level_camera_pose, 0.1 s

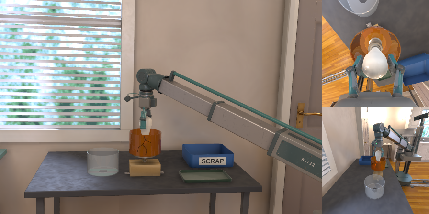R -60 331 1652, 0 100 -1, 26 1 97, 65. Base. Camera 561, 0 15 99, 100 -3 0
R485583663500600499526501597065 B500500500

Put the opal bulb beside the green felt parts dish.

R485583663500600499539501592049
